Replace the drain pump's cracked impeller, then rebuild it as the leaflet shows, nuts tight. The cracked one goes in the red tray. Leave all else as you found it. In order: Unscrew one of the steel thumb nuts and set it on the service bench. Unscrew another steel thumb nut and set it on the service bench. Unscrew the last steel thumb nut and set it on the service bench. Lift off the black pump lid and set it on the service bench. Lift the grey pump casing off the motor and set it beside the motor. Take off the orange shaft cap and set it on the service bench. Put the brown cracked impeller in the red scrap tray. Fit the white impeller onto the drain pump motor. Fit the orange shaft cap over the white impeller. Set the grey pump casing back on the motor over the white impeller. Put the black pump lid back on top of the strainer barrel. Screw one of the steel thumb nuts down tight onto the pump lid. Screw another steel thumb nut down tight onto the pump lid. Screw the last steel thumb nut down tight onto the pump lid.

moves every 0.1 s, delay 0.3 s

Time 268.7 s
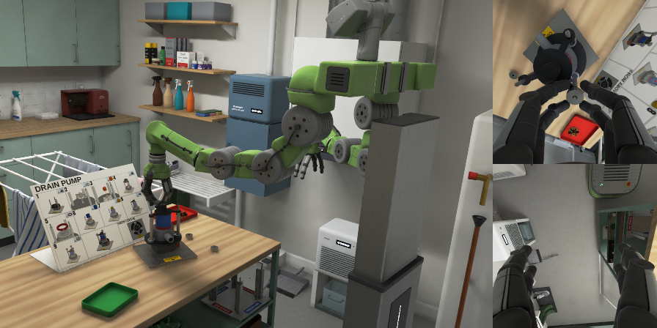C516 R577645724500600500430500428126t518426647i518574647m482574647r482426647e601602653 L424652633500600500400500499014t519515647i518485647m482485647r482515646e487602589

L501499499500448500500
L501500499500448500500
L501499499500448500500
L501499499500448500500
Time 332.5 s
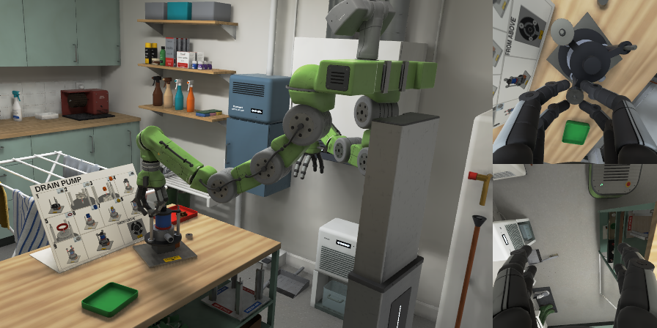C516 R577645724500600500430500428126t518426647i518574647m482574647r482426647e601601653 L423653611500600500600500503015t518515647i518485647m482485646r482515646e488616578

L501499499500498500500
L502499499
hold
hold
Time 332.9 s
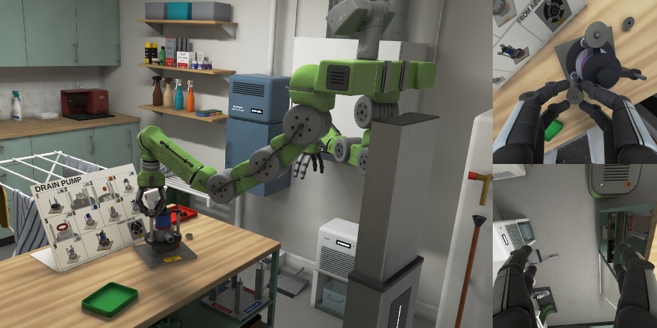C516 R577645724500600500430500428126t518426647i518574647m482574647r482426647e601601653 L423653611500600500598500521015t518515647i518485647m482485646r482515646e488617579

Lt500497500i500503500m500502500r500497500
Lt500494500i500505500m500504500r500495500
Li500505500m500504500
Lt500494500i500505500m500505500r500495500
Lt500494500i500505500m500505500r500495500
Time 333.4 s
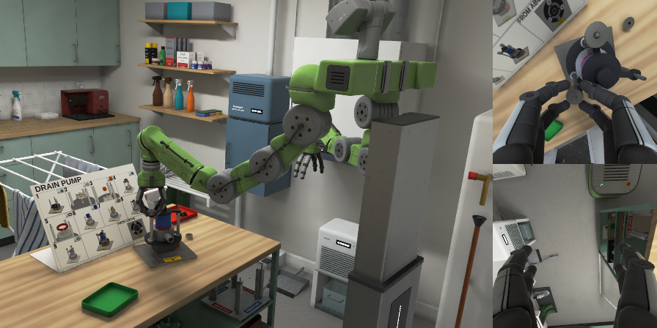C516 R577645724500600500430500428126t518426647i518574647m482574647r482426647e601601653 L423653611500600500598500521010t518513647i518487647m482486646r482513647e488617579

Li500506500m500505500r500495500
Lt500500499i500506499m500505500r500494499
Lt500495497i500506497m500506497r500494497
Lt500490495i500511494m500511494r500489494
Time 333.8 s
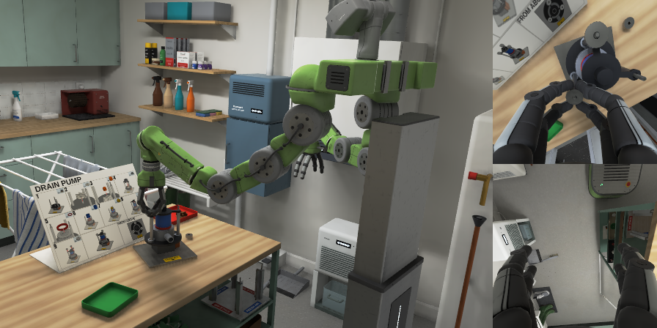C516 R577645724500600500430500428126t518426647i518574647m482574647r482426647e601601653 L423653611500600500598500521000t518507648i518492647m482491647r482508647e488617579

Lt500486494i500515492m500515492r500485492
L501498499500504500500t500488494i500515492r500487493
L501498499500522500500m500514493r500486493
L501498499500541500500i500515492m500514493
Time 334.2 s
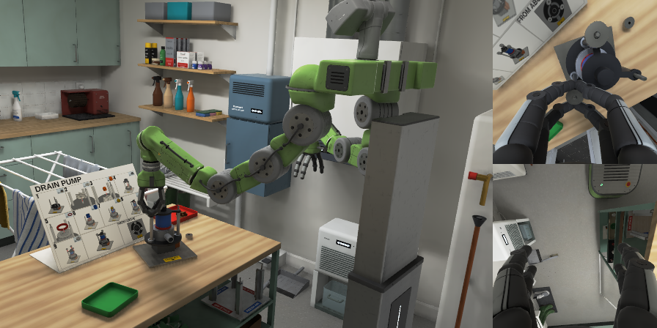C516 R577645724500600500430500428126t518426647i518574647m482574647r482426647e601601653 L423653611500600500598500520000t519505646i518494646m482493646r482505645e488617579

L501498499501550500500
L501498499501551500500
L502498499500552500500t499492496
L502497499500552501500
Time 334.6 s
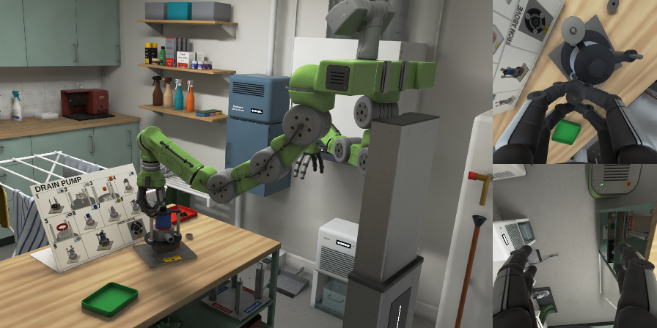C516 R577645724500600500430500428126t518426647i518574647m482574647r482426647e601601653 L423653611500600500592500461000t519502645i518496645m482497644r482503644e488616578

L501498500500552500500
L502498499500552500500
L502498499500552500500
L502498500500552500500e501490500
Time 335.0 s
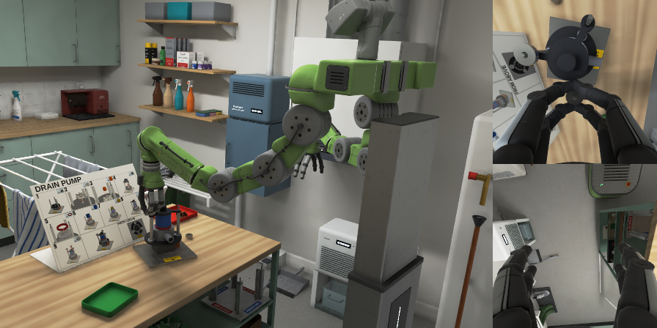C516 R577645724500600500430500428126t518426647i518574647m482574647r482426647e601601653 L423653611500600500539500408000t519502645i518496645m482497644r482503644e488615578

L502498499500552500500
L502498499500552500500
L502498499500551500500
L502498499500551500500
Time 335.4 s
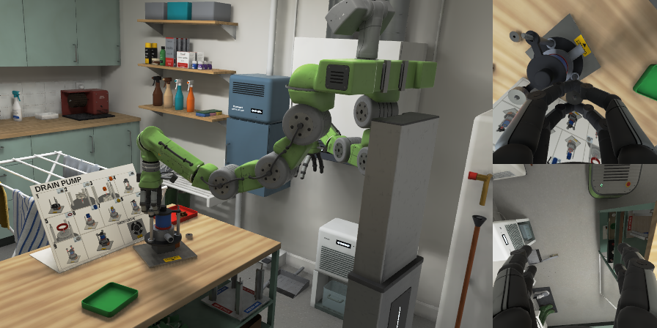C516 R577645724500600500430500428126t518426647i518574647m482574647r482426647e601600653 L423653611500600500472500404000t519502645i518496645m482497644r482503644e489612578

L502498499500552500500
L502498499500552500500
L502498499501552500500
L502498499501552500500
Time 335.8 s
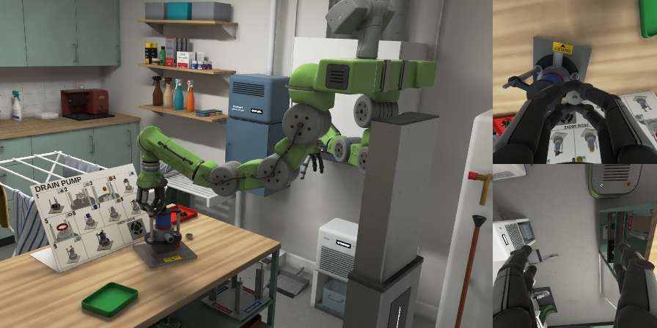C516 R577645724500600500430500428126t518426647i518574647m482574647r482426647e601600653 L423653611500600500409500460000t519502645i518496645m482497644r482503644e490609577

L502498499500552501500
L502498499500552501500
L501498499500552500500
L501498499500548500500
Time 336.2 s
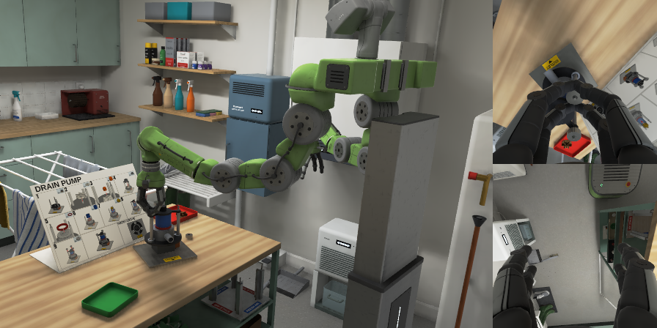C516 R577645724500600500430500428126t518426647i518574647m482574647r482426647e601600653 L423653611500600500403500526000t519502645i518496645m482497644r482503645e491607577

L501498499500530500500
hold
L501498499
hold
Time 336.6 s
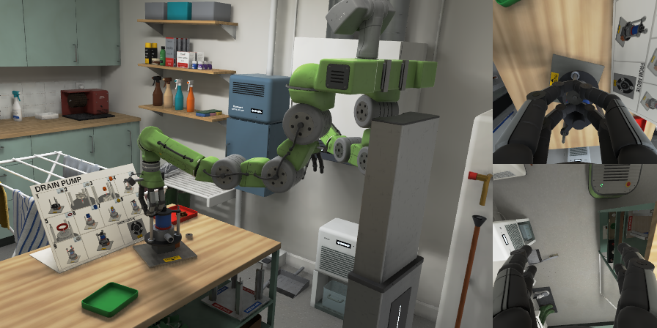C516 R577645724500600500430500428126t518426647i518574647m482574647r482426647e601600653 L423653611500600500439501579000t519501644i518494645m482498644r482505646e491604577

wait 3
L501497499
hold
L501497499500501501500
hold
hold
L501497499500523500500
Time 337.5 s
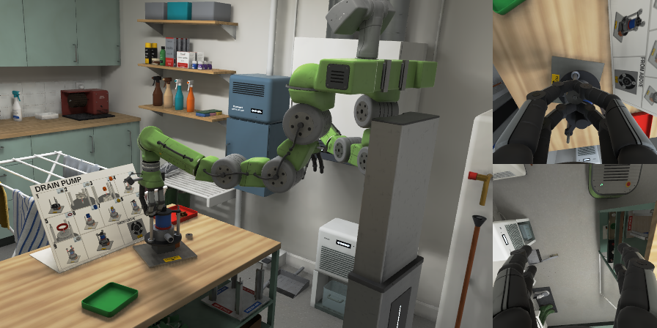C516 R577645724500600500430500428126t518426647i518574647m482574647r482426647e601600653 L423653611500600500439500579000t519500644i518494646m482498644r482505645e491604577

L501498499500546500500
L501498499500555500500
L501498499500552500500t499495498i500516493m500507497r500485493
L501499499500534500500t499494498i500518492m500508496r500483492
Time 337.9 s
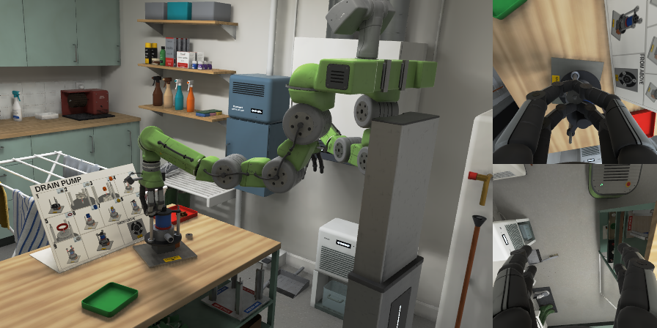C516 R577645724500600500430500428126t518426647i518574647m482574647r482426647e601600653 L423653611500600500469500595000t519500644i518492647m482498643r482507646e491603577

L501499499500513500500i500519491
Li500521490m500508496r500481491
Lt498495497r500480491
hold
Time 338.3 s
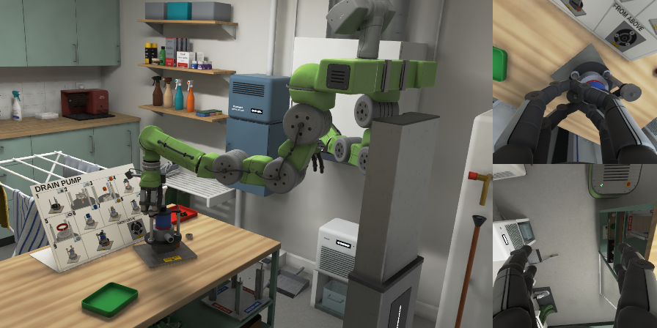C516 R577645724500600500430500428126t518426647i518574647m482574647r482426647e601600653 L423652611500600500518500598000t520498644i518489648m482500643r482509647e492600577

Lt499500499i500516493m500503499r500486494
Lt499509502i500504497m500493502r500497497
Lt499516503i500497499m500486504r500505499
Lt499517504i500496499m500484504r500505499
Lt498519505m500482505
Lt498512502m500484504
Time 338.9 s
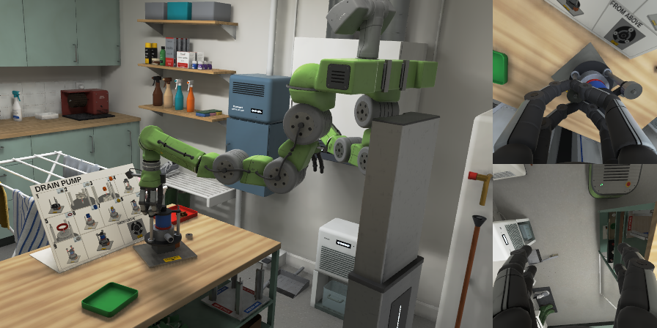C516 R577645724500600500430500428126t518426647i518574647m482574647r482426647e601600653 L423652611500600500518500598000t520503643i518488647m482498643r482512647e492600577

Lt499502500m500496501
L501498499t500497500m500501500
L501491499t500496500m500504499
L501484499
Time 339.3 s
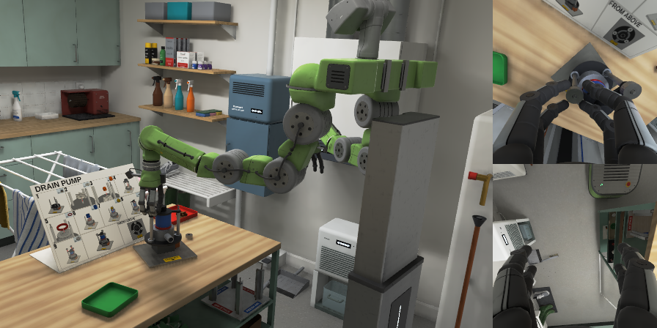C516 R577645724500600500430500428126t518426647i518574647m482574647r482426647e601600653 L423652611500600500518500598018t519519647i518485647m482481647r482515647e491600577

L501478499
L503476501500499500500
L508483510500496500500
L514492520500492500500
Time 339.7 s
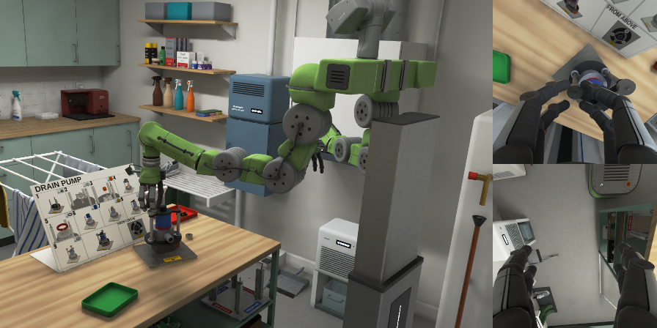C516 R577645724500600500430500428126t518426647i518574647m482574647r482426647e601600653 L423647611500600500519500598014t519515647i518485647m482485647r482515647e491597577

L522498531500488499500
L528499539500485499500
L531500543500483500500
L532502544500483500500
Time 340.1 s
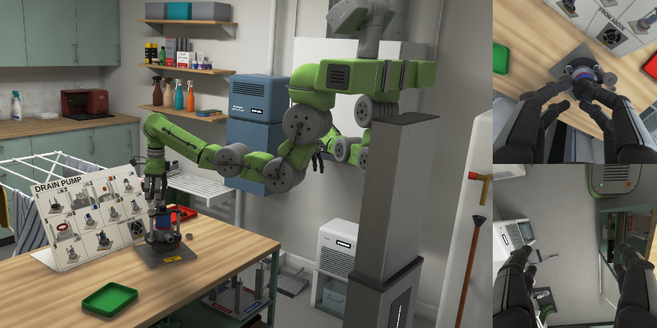C516 R577645724500600500430500428126t518426647i518574647m482574647r482426647e601600653 L428642619500600500507500600014t519515647i518485647m482485647r482515647e493596580

L531510543500483500500
L528519539501483500500
L523531533501482500500
L518541526501482500500
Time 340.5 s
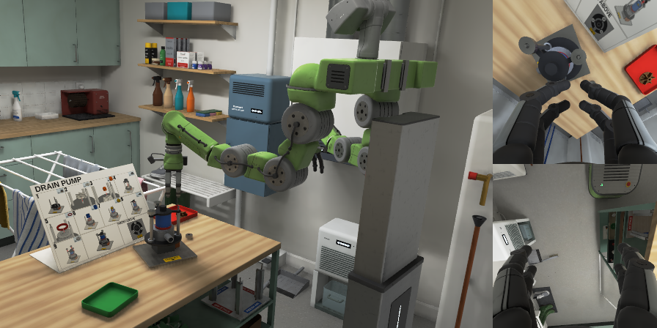C516 R577645724500600500430500428126t518426647i518574647m482574647r482426647e601600653 L443645641500600499479501598014t519515647i518485647m482485646r482515647e499599589

L513548518501483500500
L510551512501483500500
L506552506501483501500
L503549503502483501500
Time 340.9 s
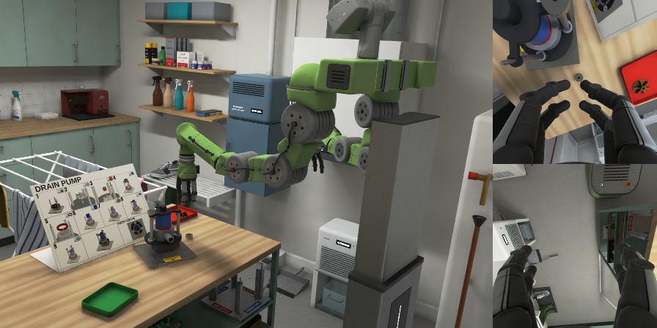C516 R577645724500600500430500428126t518426647i518574647m482574647r482426647e601600653 L450661651500600499457501590014t519515647i518485647m482485646r482515647e502608595

L502541500502486501500
L501529499501491501500
L500515498501495500500
L500504498501498500500
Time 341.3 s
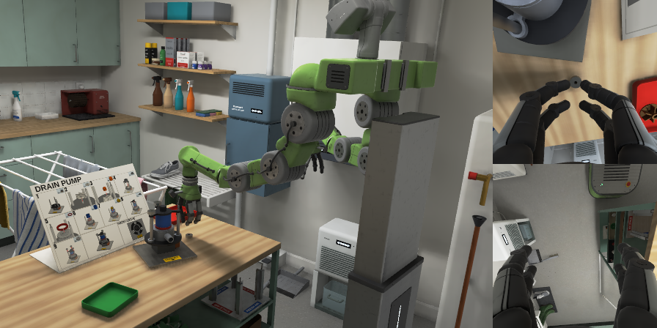C516 R577645724500600500430500428126t518426647i518574647m482574647r482426647e601600653 L452683653500600499436501577014t519515647i518485647m482485646r482515647e503614596

hold
hold
hold
hold
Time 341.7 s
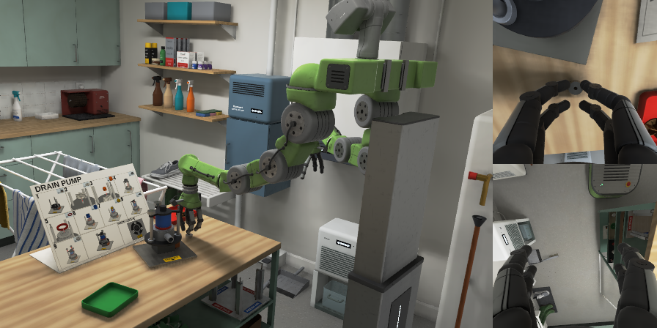C516 R577645724500600500430500428126t518426647i518574647m482574647r482426647e601600653 L452686653500600500433500575014t519515647i518485647m482485646r482515647e503615596

L500500499
L499501499
hold
L500499498
hold
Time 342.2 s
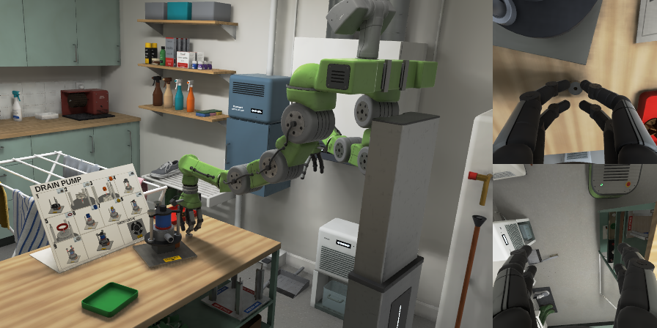C516 R577645724500600500430500428126t518426647i518574647m482574647r482426647e601600653 L452686653500600500433500575014t519515647i518485647m482485646r482515647e503615596

hold
L501508499
L501516499
L501516499
L501512499
